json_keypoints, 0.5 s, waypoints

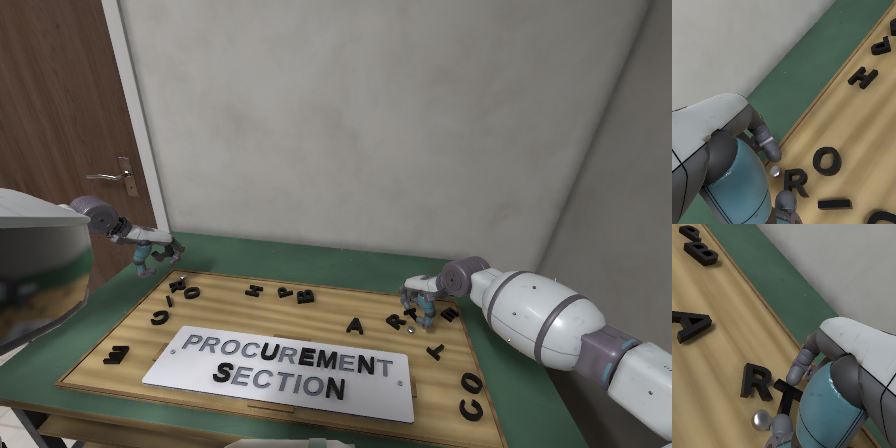R 694 -473 57, 1 0 -100, 93 37 0, 23, tips 25 28 133, 25 88 136, 9 55 79. L 802 286 116, 0 0 -100, -83 56 0, 23, tips 24 -28 134, 25 -88 135, 9 -54 93. Base. Camera 28 -204 689, 89 -4 -46, -2 -100 5
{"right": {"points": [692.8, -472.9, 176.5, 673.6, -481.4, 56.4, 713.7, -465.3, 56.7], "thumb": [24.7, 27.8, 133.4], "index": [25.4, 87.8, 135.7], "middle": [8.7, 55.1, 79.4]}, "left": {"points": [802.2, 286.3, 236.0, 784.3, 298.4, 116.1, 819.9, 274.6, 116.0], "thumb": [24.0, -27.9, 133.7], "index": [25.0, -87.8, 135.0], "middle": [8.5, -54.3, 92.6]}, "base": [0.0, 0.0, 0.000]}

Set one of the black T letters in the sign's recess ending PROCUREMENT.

{"right": {"points": [591.2, -400.4, 174.2, 577.2, -400.1, 54.2, 605.0, -399.4, 54.2], "thumb": [24.8, 33.6, 131.4], "index": [26.0, 81.8, 134.0], "middle": [8.7, 54.7, 79.5]}, "left": {"points": [802.4, 286.3, 235.8, 784.5, 298.4, 115.8, 820.1, 274.7, 115.8], "thumb": [24.2, -27.2, 133.7], "index": [24.9, -87.8, 134.9], "middle": [8.5, -54.8, 92.3]}, "base": [0.0, -0.1, 0.000]}
